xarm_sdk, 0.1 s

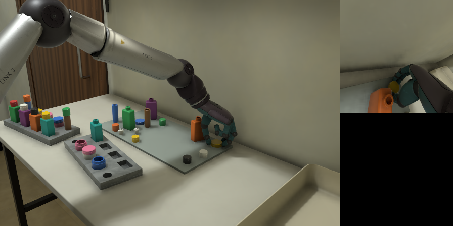R 734 -141 22, 0 0 -100, 66 -75 0, 28, tips 15 25 124, 24 67 125, 6 67 125, -10 40 62, -21 39 56. Base. Camera 32 -572 430, 70 61 -37, 66 -75 1
arm.set_servo_cartesian([734.2, -140.9, 22.5, 180.0, -0.3, 41.6])
arm.set_gripper_position(244)
arm.move_thumb(15.2, 24.7, 124.0)
arm.move_index(23.7, 67.3, 125.2)
arm.move_middle(6.2, 67.3, 124.9)
arm.move_ring(-10.1, 40.1, 62.2)
arm.move_little(-20.8, 39.3, 56.0)
base.move(0.0, 0.0, 0.0)

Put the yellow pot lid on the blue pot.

arm.set_servo_cartesian([734.1, -140.9, 22.2, 180.0, -0.2, 41.6])
arm.set_gripper_position(112)
arm.move_thumb(16.4, 40.6, 120.0)
arm.move_index(22.5, 58.6, 123.3)
arm.move_middle(6.0, 58.5, 122.1)
arm.move_ring(-10.1, 40.1, 59.2)
arm.move_little(-20.5, 39.3, 54.8)
base.move(-0.1, 0.2, 0.0)
